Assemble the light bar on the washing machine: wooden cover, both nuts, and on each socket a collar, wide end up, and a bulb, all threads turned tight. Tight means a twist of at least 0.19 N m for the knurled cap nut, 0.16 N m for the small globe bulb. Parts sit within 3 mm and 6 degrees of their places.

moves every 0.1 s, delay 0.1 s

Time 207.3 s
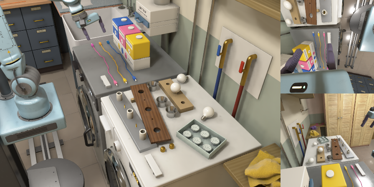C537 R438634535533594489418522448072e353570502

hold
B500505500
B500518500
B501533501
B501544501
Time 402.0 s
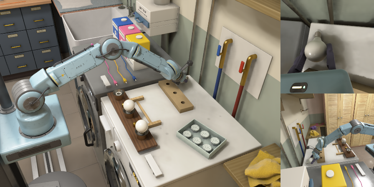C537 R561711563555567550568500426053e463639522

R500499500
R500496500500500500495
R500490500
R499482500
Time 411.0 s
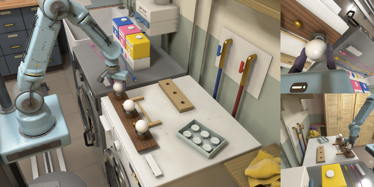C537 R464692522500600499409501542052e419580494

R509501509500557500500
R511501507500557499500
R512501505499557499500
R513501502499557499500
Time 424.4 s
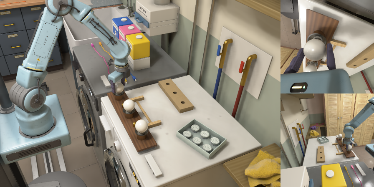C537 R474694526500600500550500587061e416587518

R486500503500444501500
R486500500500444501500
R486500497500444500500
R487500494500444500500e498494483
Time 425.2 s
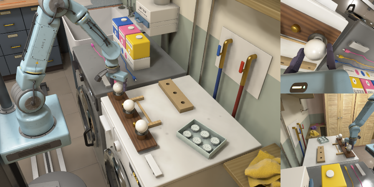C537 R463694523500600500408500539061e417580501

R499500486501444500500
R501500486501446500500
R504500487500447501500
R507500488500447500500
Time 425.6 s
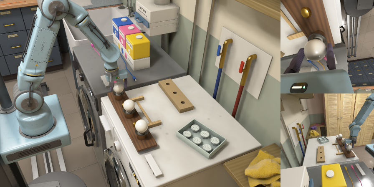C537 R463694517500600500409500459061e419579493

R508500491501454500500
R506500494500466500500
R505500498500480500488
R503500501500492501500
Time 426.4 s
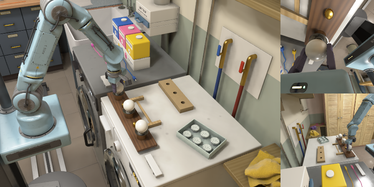C537 R467693514500600500452500412052e423580486

hold
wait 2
R498501502500509499500
R496502503500521499500
R494503506500536500500
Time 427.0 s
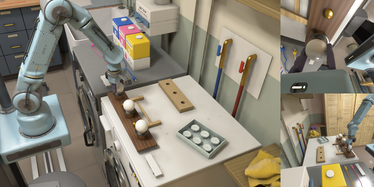C537 R466694514500600500448500415052e423580487

R493504509500548500500
R494505511500554500500
R496505512500556500500e494502523
R499504513500556500500
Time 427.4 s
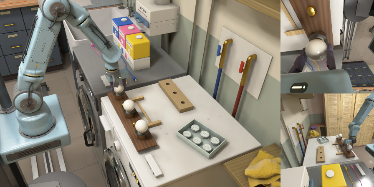C537 R464694517500600500407500464052e420579492

R501504513499557500500
R504505513499557500500
R506504512500558500500
R509504510500558500500
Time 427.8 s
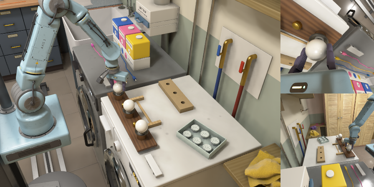C537 R464694522500600499411501545052e417580502

R511504508500559500500
R512504505500559500500
R513504503500559499500
R513504500500559499500
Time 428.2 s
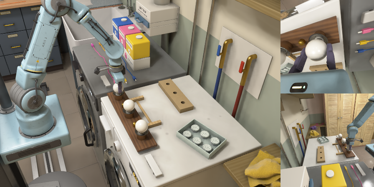C537 R468694526500600500477500597052e416583510

R513504497500559499500
R512504494500559500500
R510504492500559500500e499513524
R508504490499559499500
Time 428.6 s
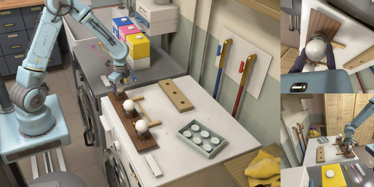C537 R474694525500600500560500580052e416587518

R506504488499559499500
R503504487500559499500
R500504487500560499500
R497504487499559499500
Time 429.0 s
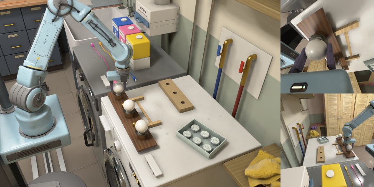C537 R476694520499600500600501506052e414592527

R495504488499560499500
R492504490499559499500
R490503491498560498500
R489504494498559499500
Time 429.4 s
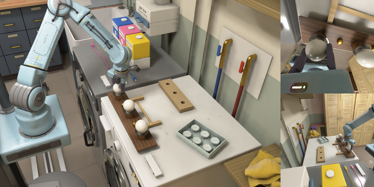C537 R474694515499600501569502427052e412598537

R487503496498559499500
R489503499498548499500
R492503500498534499500
R496503500498519500500
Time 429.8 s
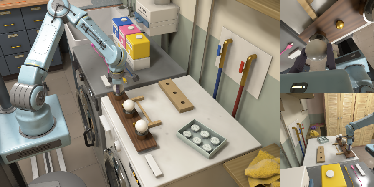C537 R470695513500600501495501400052e406606548

hold
hold
R499502500499502501510
R499501500499502501509
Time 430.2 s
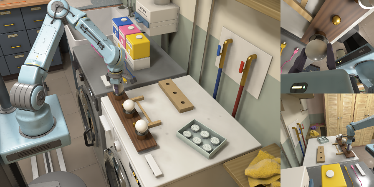C537 R469695513501600500481501402052e405609551

hold
R500500500500501500500
R500499499
R499497498
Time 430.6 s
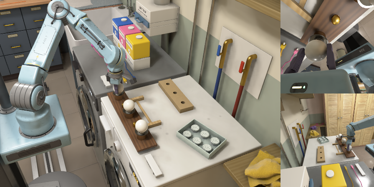C537 R468695513500600500479500402061e405610551

R499493498
R500488499500500500511
R500477500
R499466500
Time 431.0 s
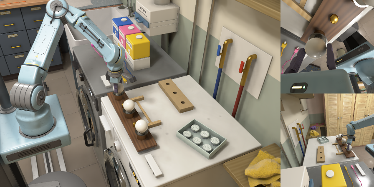C537 R468692513500600500479500402061e404608550

R495460498
R492460497
R489460496
R488462495
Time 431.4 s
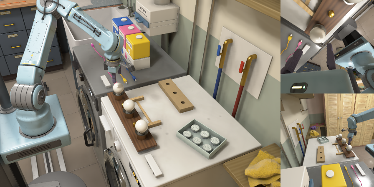C537 R466676512500600500479500402072e396599544

R491472496
R495485498
R499495499
R500499500
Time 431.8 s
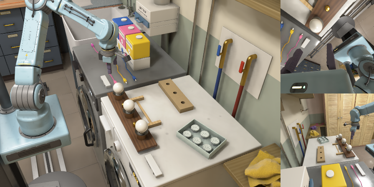C537 R462664510500600500479500402072e389593539

hold
hold
R500500500
hold
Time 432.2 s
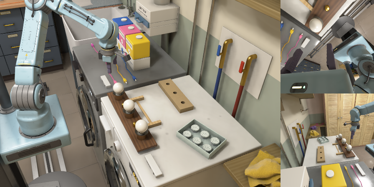C537 R462663510500600500479500402072e389593539

hold
hold
hold
hold
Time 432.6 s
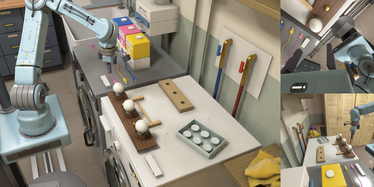C537 R462663510500600500479500402072e389593539

done
